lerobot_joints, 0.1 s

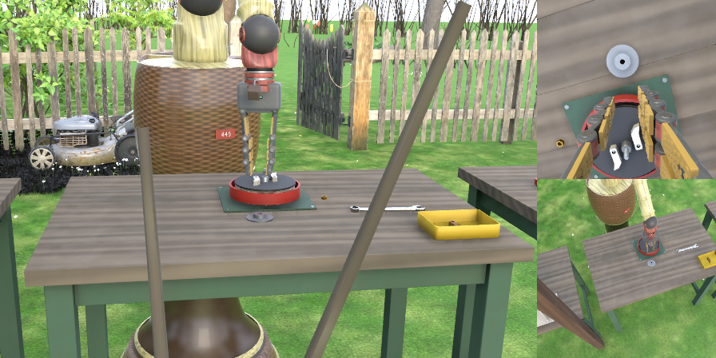R joints 11 25 43 79 0 30 -157, 614 -115 107, 5 -1 -100, -56 -83 -1, 30. Torso joints 384. Base. Camera 1823 -777 455, -84 48 -27, 49 87 2
{"j1.pos": 11.2, "j2.pos": 25.4, "j3.pos": 43.1, "j4.pos": 78.7, "j5.pos": -0.3, "j6.pos": 30.0, "j7.pos": -157.1, "grip.pos": 23, "t1.pos": 384.3, "forward.pos": 0.0, "left.pos": 0.0, "turn_left.pos": 0.0}

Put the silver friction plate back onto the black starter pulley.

{"j1.pos": 12.0, "j2.pos": 34.3, "j3.pos": 40.4, "j4.pos": 70.7, "j5.pos": 0.0, "j6.pos": 33.4, "j7.pos": -155.2, "grip.pos": 32, "t1.pos": 384.2, "forward.pos": 0.3, "left.pos": 0.1, "turn_left.pos": 0.0}
